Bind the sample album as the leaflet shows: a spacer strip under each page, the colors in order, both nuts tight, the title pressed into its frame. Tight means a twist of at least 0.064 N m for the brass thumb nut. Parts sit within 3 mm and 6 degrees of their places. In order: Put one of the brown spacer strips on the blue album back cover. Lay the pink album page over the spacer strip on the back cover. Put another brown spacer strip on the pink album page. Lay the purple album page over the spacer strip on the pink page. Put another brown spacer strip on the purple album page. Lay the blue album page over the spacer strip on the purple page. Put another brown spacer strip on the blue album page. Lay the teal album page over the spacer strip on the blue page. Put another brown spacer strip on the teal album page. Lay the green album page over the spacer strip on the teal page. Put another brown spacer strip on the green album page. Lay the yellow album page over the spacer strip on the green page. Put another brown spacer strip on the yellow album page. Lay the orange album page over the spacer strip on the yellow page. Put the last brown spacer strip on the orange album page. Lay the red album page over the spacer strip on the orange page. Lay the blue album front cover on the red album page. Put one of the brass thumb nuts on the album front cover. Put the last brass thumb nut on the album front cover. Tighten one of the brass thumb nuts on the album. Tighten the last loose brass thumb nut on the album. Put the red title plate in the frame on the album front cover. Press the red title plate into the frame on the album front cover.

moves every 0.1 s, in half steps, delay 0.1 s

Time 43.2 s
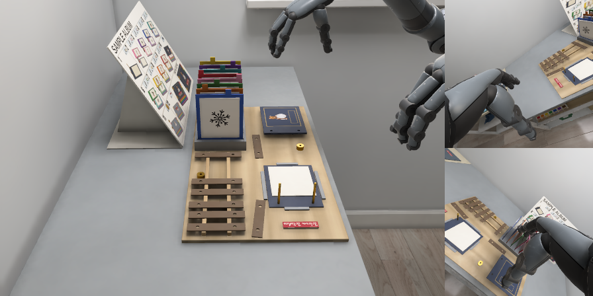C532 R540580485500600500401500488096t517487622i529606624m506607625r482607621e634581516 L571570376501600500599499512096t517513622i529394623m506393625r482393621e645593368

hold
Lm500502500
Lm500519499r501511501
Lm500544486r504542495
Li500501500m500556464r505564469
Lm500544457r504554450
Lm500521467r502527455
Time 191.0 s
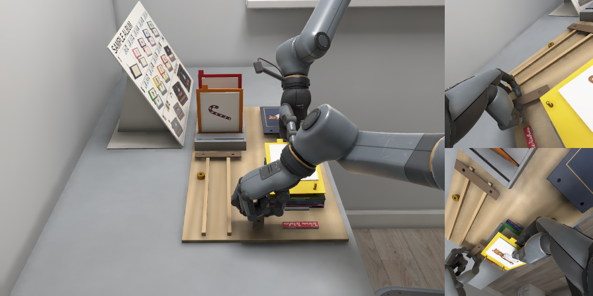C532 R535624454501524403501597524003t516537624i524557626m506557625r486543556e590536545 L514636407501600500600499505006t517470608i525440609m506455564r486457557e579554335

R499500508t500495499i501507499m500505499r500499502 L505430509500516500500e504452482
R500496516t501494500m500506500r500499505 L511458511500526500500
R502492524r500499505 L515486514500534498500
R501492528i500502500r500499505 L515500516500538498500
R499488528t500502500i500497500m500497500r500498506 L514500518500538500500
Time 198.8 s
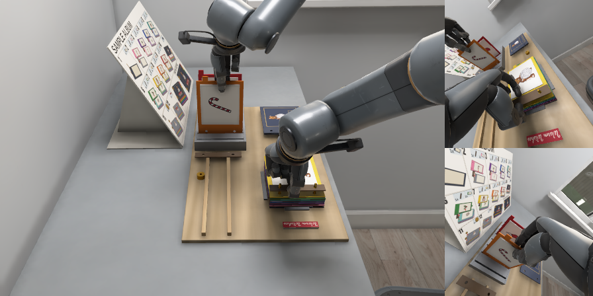C532 R496599483499600507500493600000t517539622i524555624m506554624r486543557e569518496 L530632422502600500520500402006t517470608i525440610m506455564r486457557e570526342

R570472499 L502494500t500503500i500498500
R597490500 L500490500t500505500i501495500m500501502r500501502
R609502499496500500500e531448549 L500484500t500502500m500501505r500502506
R603504496490500499500e531458549 L500478498m500500506r500503507
R571508493478502498500e529476553 L497472490m500500506r500502507
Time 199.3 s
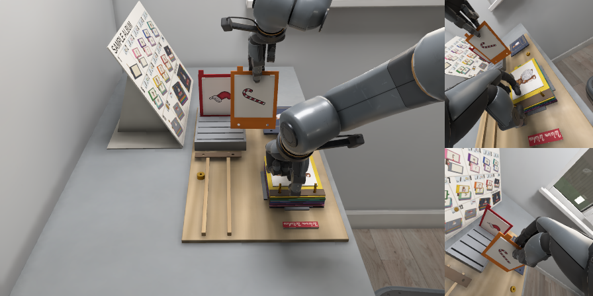C532 R518594483498600505499495600000t517539622i524555624m506554624r486543557e575503508 L530629422502600500520500402012t517474608i526435609m506456567r487458560e570525342

R537512490466502497500e525492555 L490468477m500500506
R517516490462500498500 L481466454r500500503
R509516489462500498500 L477468433m500500503
R509516487462500498500 L473468425
R509514487462500500500 L473470425m500500501
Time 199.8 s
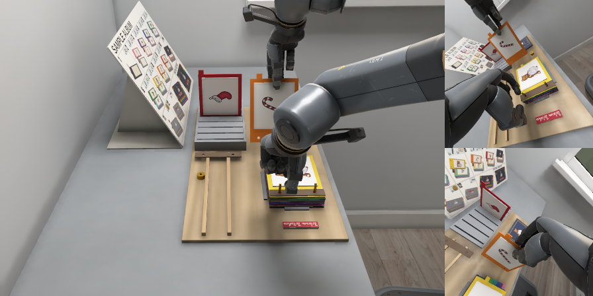C532 R527598479499597474500526597000t517539622i524555624m506554624r486543557e582501522 L526621411501600500520500402011t517473608i526435609m506456574r487460566e577523334

R509514489462500500500 L478484441
R509516491460500500500 L484498460
R509518491460500500500 L492502481
R509518489462500500500e522522538
R509516489462500500500e523520534 L500500500
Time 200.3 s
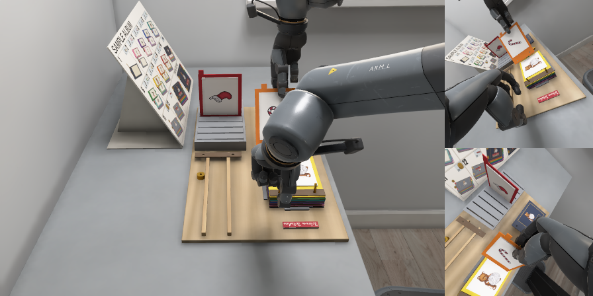C532 R529602474500581442500558581000t517539622i524555624m506554624r486543557e589507536 L521618399502600500520500402011t517473608i526435609m506456575r487460566e583524328

R509516487462500500500
R509518487462498500500
R509518489462498500500i499491496m500493497
R509520489462500500500
R509520487462500500500
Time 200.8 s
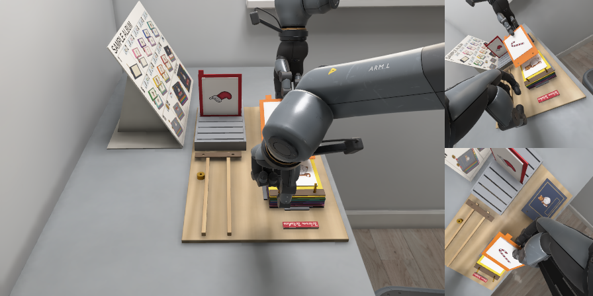C532 R532606470501556417499583556000t517539622i524555624m506554624r486543557e594514545 L521618399502600500520500402011t517473608i526435609m506456575r487460566e582524328

R510520485462500500500
R508522483464500500500
R506528477470500501500
R505532468478500500500
R504532464
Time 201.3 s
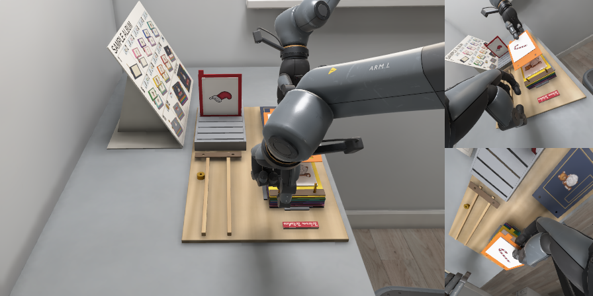C532 R534612464501527404500596527000t517539622i524555624m506554624r486543557e597526550 L521618399502600500520500402011t517473608i526435609m506456575r487460566e582524328

R501530466496500500500
R500518478e483504486
R501508492e493496493
hold
hold
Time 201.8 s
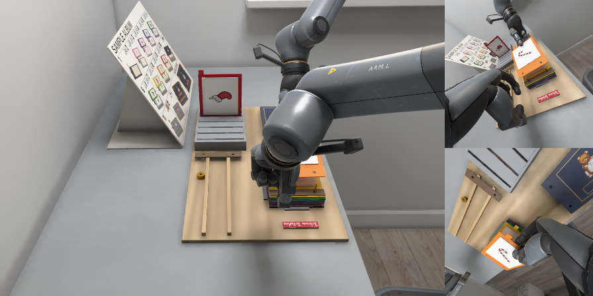C532 R534617458501524403500597524000t517539622i524555624m506554624r486543557e593531547 L521618399502600500520500402011t517473608i526435609m506456575r487460566e582524329

hold
R500498500
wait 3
R500500498
R501502494502500502500
R501502490
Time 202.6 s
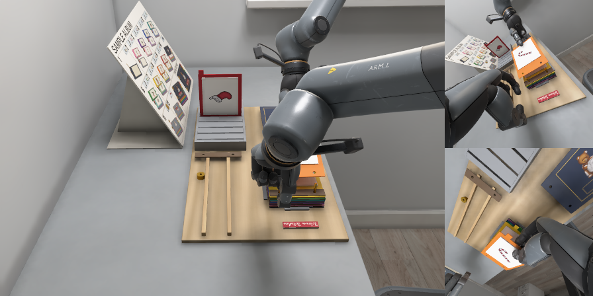C532 R534617458501524403500597524000t517539622i524555624m506554624r486543557e593530547 L521618399502600500520500402011t517473608i526435609m506456575r487460566e582524329

R499500490502498502500
R501502492504498502500
R501502492
R501502490502498502500
R501502490502498502500
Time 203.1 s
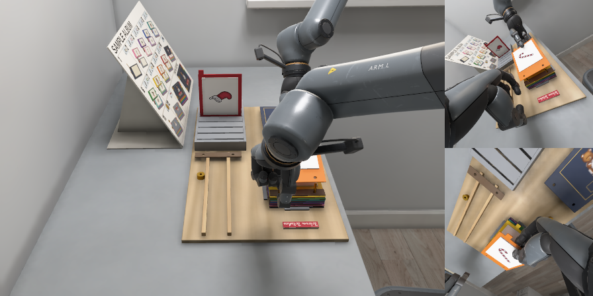C532 R534617455502526404497596526000t517539622i524555624m506554624r486543557e591529545 L521618399502600500520500402011t517473608i526435609m506456575r487460566e582524329

R501502492
R500504496502500500500
R500506500
R500504500
R500504500
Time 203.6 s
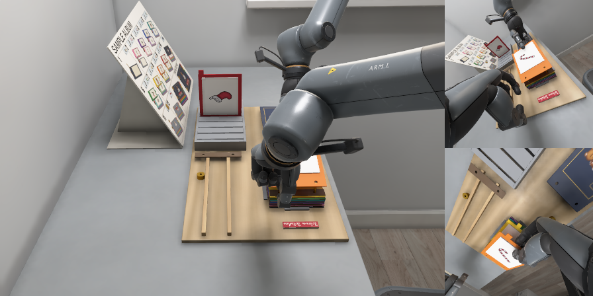C532 R534619454502528404496596528000t517539622i524555624m506554624r486543557e590529544 L521618399502600500520500402011t517473608i526435609m506456575r487460566e582524329

R502504502
hold
R502502498
hold
R498502498
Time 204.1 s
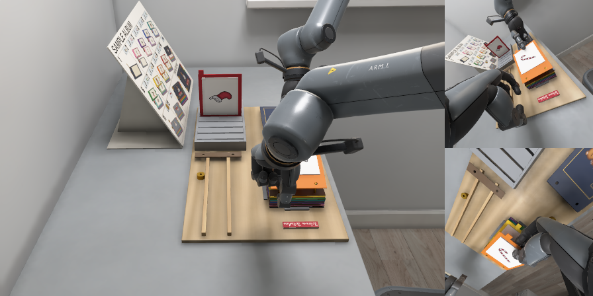C532 R535619454502528404496596528000t517539622i524555624m506554624r486543557e590530544 L521618399502600500520500402011t517473608i526435609m506456575r487460566e582524329

R498502500
R500502502
R500502504
R502504502
R502504498
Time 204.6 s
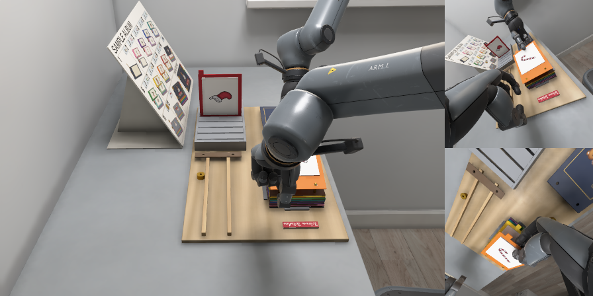C532 R535620454502528404496596528000t517539622i524555624m506554624r486543557e589530544 L521618399502600500520500402011t517473608i526435609m506456575r487460566e582524329

R500504498
R498504500
R498502500
hold
hold
hold
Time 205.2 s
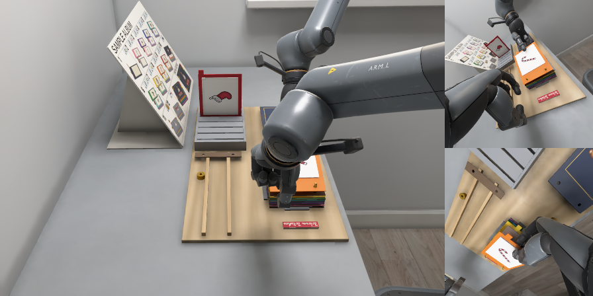C532 R534621454502528404496596528000t517539622i524555624m506554624r486543557e589531544 L521618399502600500520500402011t517473608i526435609m506456575r487460566e582524329

R500502500
R500506500t502511496i499493497m500495497
Rt501504499i500498499m500498499
R502502502t500499500i500501500m500501500
R502500504t500499500i500501500m500501500
R501498506t500498500i500501500m500502500
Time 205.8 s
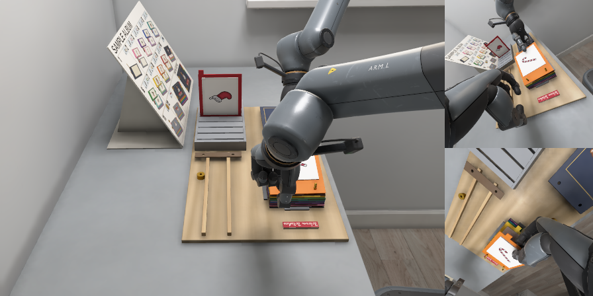C532 R534622454502528404496596528002t517537623i524556624m506555624r486543557e589532543 L521618399502600500520500402011t517473608i526435609m506456575r487460566e582524329

Rt500498500i500502500m500502500
R499498506t500496500i500504500m500504500
R500496516t500497500
R499492526t500499500
R501490528
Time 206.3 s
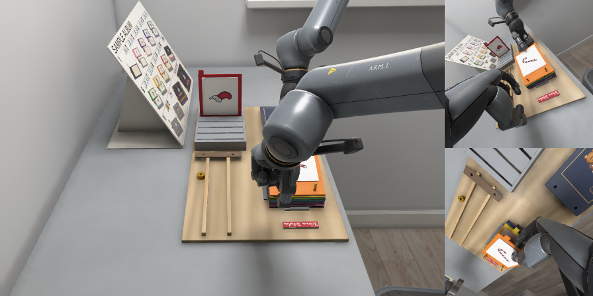C532 R534621457502528404496596528010t517533623i525560624m506560624r486543557e590531545 L521618399502600500520500402011t517473608i526435609m506456575r487460566e582524329

R501492528
R502494516i500501500m500501500r500500501
R503498506t500499500m500502500r500499505
Rt500498500r500497506
Rt500498501i500501500r500498507
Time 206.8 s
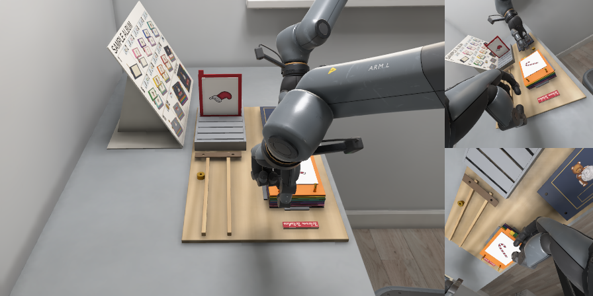C532 R535620462502528404496596528011t517534623i525561624m506561624r487542559e594531548 L521618399502600500520500402011t517473608i526435609m506456575r487460566e582524329

Rt500498501m500501500r500499505
Rr500500504
R500500500500498502500t500502500i500498500m500497500
R494500501503494506500t500506500i500496500m500495500
R486502503507488513500i500495500
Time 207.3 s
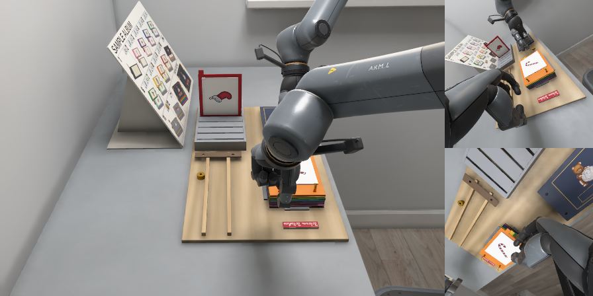C532 R535620462503528404495596528013t517532624i525561625m506561625r487540566e594531548 L521618399502600500520500402011t517473608i526435609m506456575r487460566e582524329

R478502504508482519500t500505500i500495500m500495500
R474502503510478521500t500505500i500495500m500495500
R473502505512476523500t500505500i500495500m500495500
R473500505512476525500t500503500m500498500
R471500505512476525500t500505498i500497499m500497499e485496486
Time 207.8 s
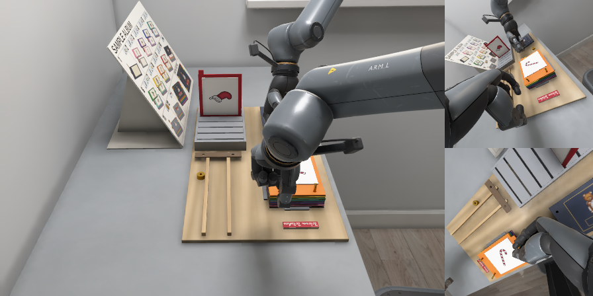C532 R529621463515538409472590533000t517540624i524554625m506553625r487540566e591532546 L521618399502600500520500402011t517473608i526435609m506456575r487460566e582524329

R474502503512476525500t501512496i499494498m500494498r500500497e487492487
R474502503512478525500t502518493i499491496m500491496
R473502505512478523500t501510497i500494498m500495498r500500497
R473502505512476523500t501502500i500498500m500500499r500500497
R474502503512476525500r500500497
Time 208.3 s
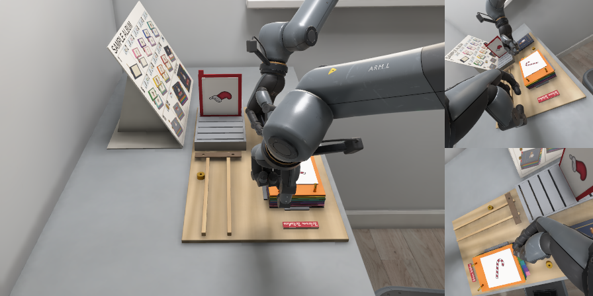C532 R521622464524552418445577532000t516543623i524553624m506550624r487540563e588531542 L521618399502600500520500402011t517473608i526435609m506456575r487460566e582524329

R474502503510476525500t501502499i500498499m500499500
R473502505510476523500m500499500r500501499
R476502504512478523500
R476502504512478525500t500503499m500498499
R476502504512476525500
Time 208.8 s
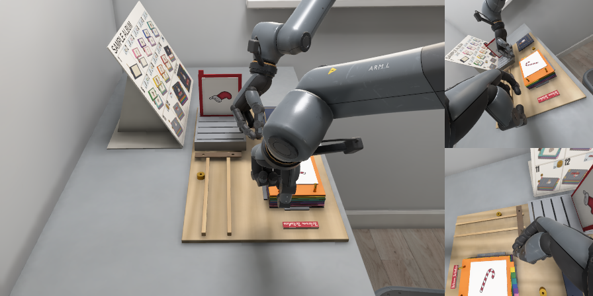C532 R515623466528566430423559524000t517542623i524553625m506551624r487541561e586532540 L521618399502600500520500402011t517473608i526435609m506456575r487460566e582524329

R475502506512476523500
R474502503512476525500
R476502504512476525500e493500491
R476502504510478525500t501504499i500497499e493498491
R476502504510478523500
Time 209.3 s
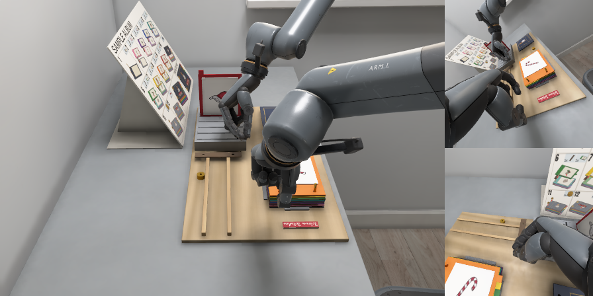C532 R507624467526579444408537509000t516542623i524553625m506551624r487541561e584533538 L521618399502600500520500402011t517473608i526435609m506456575r487460566e582524329

R478502504512476523500
R475502506512476525500
R477504506512476525500
R477504506512476525500t500503499
R476502504512476525500
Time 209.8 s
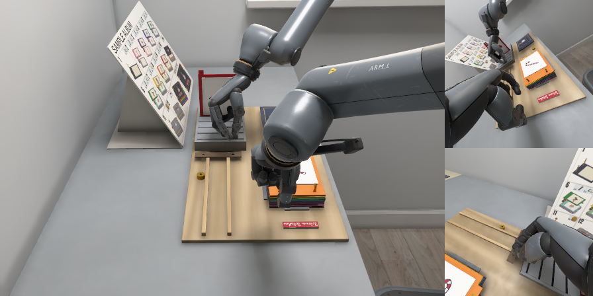C532 R501625469518589458402515490000t517542623i524553625m506551624r487541561e582535536 L521618399502600500520500402011t517473608i526435609m506456575r487460566e582524328

R476504504510478523500
R482510502508482519500
R488516503507488513500
R494512503503494506500
hold
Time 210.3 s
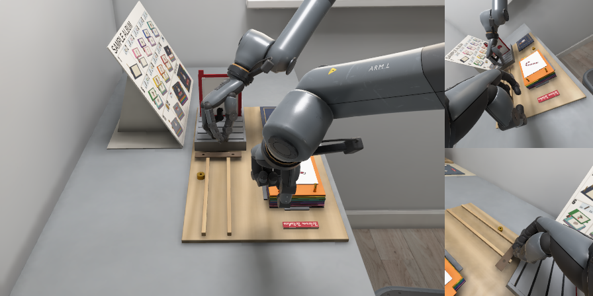C532 R495628470509594468403500474000t516542623i524553624m506551624r487541561e581538534 L521618399502600500520500402011t517473608i526435609m506456575r487460566e582524328

hold
hold
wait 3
R500510498
R502522498
R502528498498500500500
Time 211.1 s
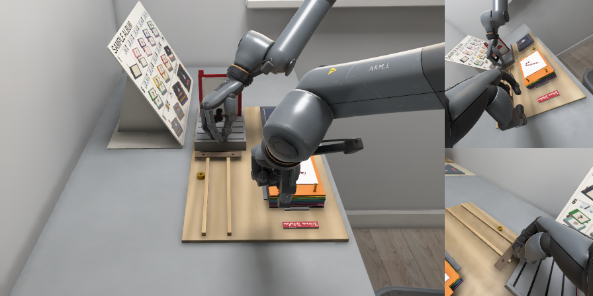C532 R495629470508594468403500474000t516542623i524553624m506551624r487541561e581539534 L521618399502600500520500402011t517473608i526435609m506456575r487460566e582524328

R500526496
R500516484
R501504474
R501500468
R501500470
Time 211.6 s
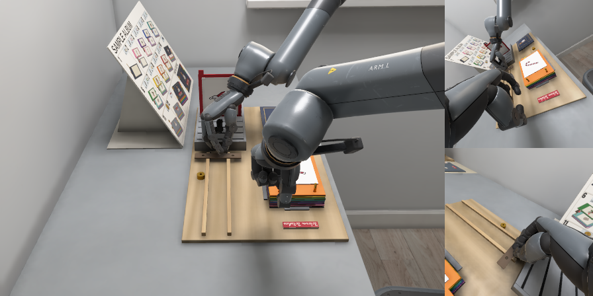C532 R496634467509594467403500474000t516542623i524553624m506551624r487541561e580544532 L521618399502600500520500402011t517473608i526435609m506456575r487460566e582524328

R500500482
hold
R500488504500498500500t501510497i499494498m500496498e494478497
R501476508t502516494i499491497m500493497r500500499
R499468506t503518493i499490496m500492496r500501498
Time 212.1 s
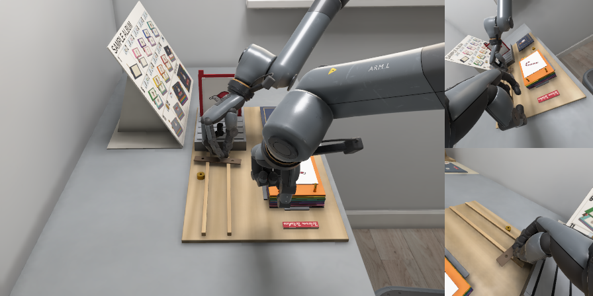C532 R496633463509594467404500473000t516542623i524553624m506551624r487541561e580545531 L521618399502600500520500402011t517473608i526435609m506456575r487460566e582524328

R502468502r500501497
R500478502t502514494i499491497m500494497
hold
hold
Rt502513495i499492497m500495497
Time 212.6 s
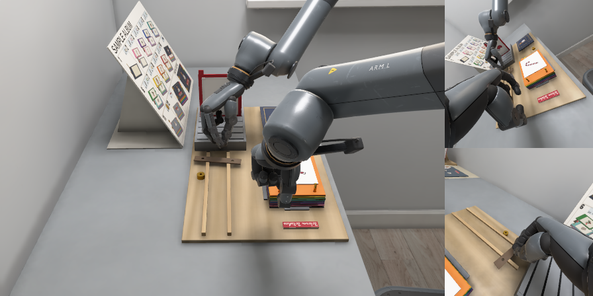C532 R496627464509594467404500473000t516544623i524553625m506550624r487542558e580539532 L521618399502600500520500402011t517473608i526435609m506456575r487460566e582524329

Rt502508498i500495498m500497499r500501498
Rt501501499i500499499m500501500
Rr500500501
Rt500501499r500498504
Rt500503499m500499500r500498505
hold
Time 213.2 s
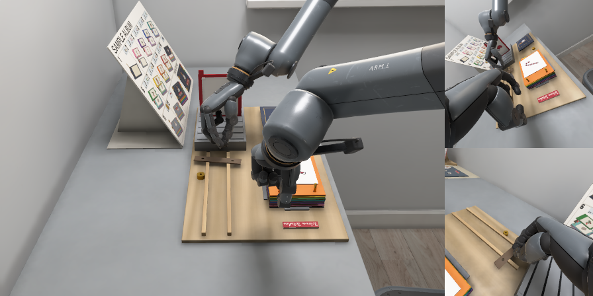C532 R496627464509594467404500473000t517542623i524553625m506551624r487542558e580539532 L521618399502600500520500402011t517473608i526435609m506456575r487460566e582524329

L500500504
L492506523500502500500
R502496500500502500500 L483512547500504500500e465510531
R509486509502506498500 L475518570500506500500e449514549
R518476520504512496500 L469520587500506500500e444520561
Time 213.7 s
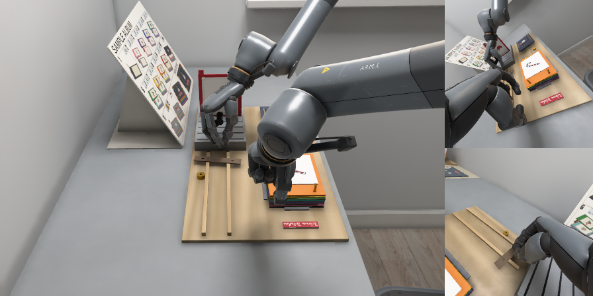C532 R496627464509594467404500474000t516542623i524553625m506551625r487541561e580539532 L520619404502600500518500402011t517473608i526435609m506456575r487460566e579526332

R529474533506522497500m500499499 L469522593500506500500e443528569
R540476540508530497500 L467522593500506502500e449532571
R544478545510532497500 L467522593500506502500e452532576
R544480543510532497500 L469524593500506502500e460534582
R544480543511534495500 L467524591502506502500e465536585
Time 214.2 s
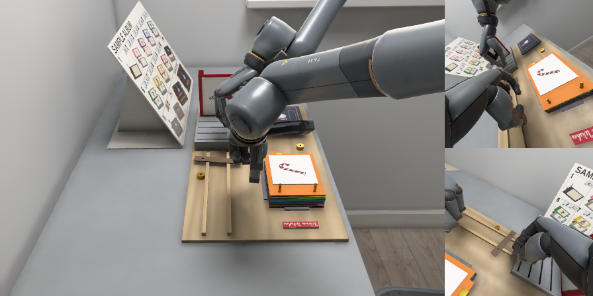C532 R504620473504596472400503495000t516542623i524553625m506551624r487541561e589539544 L510625428502600500512500401011t517473608i526435609m506456575r487460566e564533350

R544482545511534495500 L467524591502506502500
R544482545511532495500 L467522591500506502500
R544482545511532495500 L469524589500506502500
R544482545511532495500 L473524572500506502500
R544482543513534495500 L483526549
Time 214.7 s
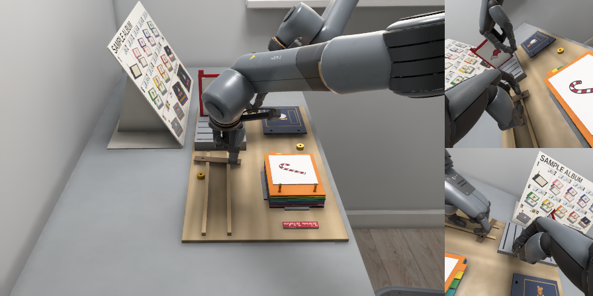C532 R515615485499598480404505527000t516542623i524553625m506551624r487541561e598536551 L501632453502600500506500400011t517473608i526435609m506456575r487460566e557545375

R544484543513534493500 L492516523
R544482543511532493500e517476510 L497506506
R544482543511532495500i500497500
R544482543513534495500 L500500498502500500500
R544484545511534493500
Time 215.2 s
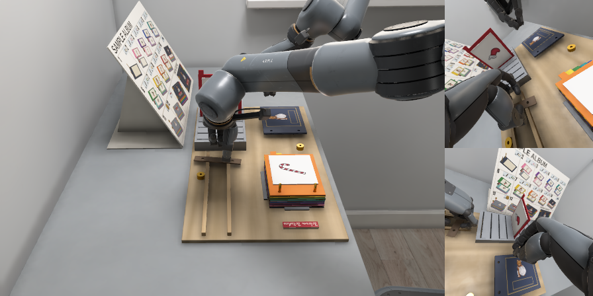C532 R526610498497600490417503555000t516542623i524553625m506551624r487541561e604531555 L499636460502600500505500400011t517473608i526435609m506456575r487460566e558550385

R542484542511532493500
R535494534509526495500i500498499
R526506525507518495500
R513508513504510496500
R504504504
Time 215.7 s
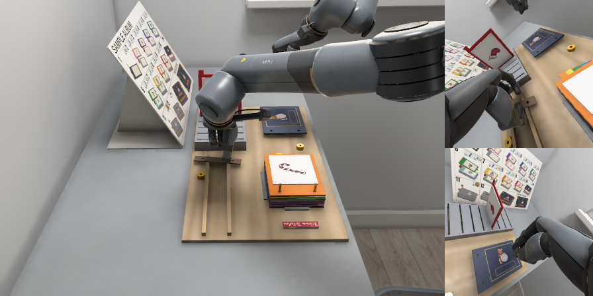C532 R536607508499600499434501575000t516542623i524553625m506551624r487541561e608529557 L499636460502600501505500400011t517473608i526435609m506456575r487460566e558550384

hold
hold
L500500500
L500504500
L500508500
L500510500
